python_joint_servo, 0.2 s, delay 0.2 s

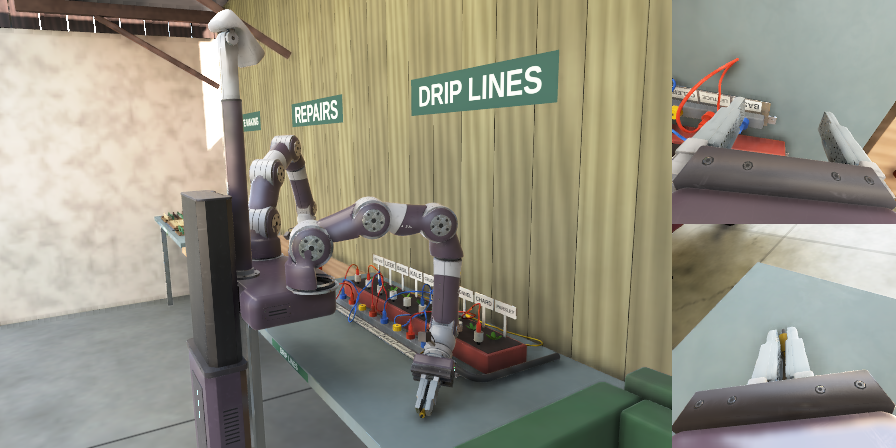R joints 23 69 16 98 -61 55 3, 218 -429 25, -67 -50 -56, -60 80 0, 11. L joints 43 23 28 103 0 27 -43, 324 433 155, 0 0 -100, 0 100 0, 94. Torso joints 781. Base. Camera -421 -1283 636, 44 88 -17, 89 -46 -4
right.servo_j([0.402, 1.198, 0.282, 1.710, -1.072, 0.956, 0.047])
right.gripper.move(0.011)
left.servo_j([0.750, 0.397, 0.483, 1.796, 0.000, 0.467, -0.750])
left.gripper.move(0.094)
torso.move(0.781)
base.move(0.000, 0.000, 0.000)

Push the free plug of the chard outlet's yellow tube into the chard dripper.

right.servo_j([0.503, 0.935, 0.209, 1.865, -0.802, 0.904, -0.188])
right.gripper.move(0.000)
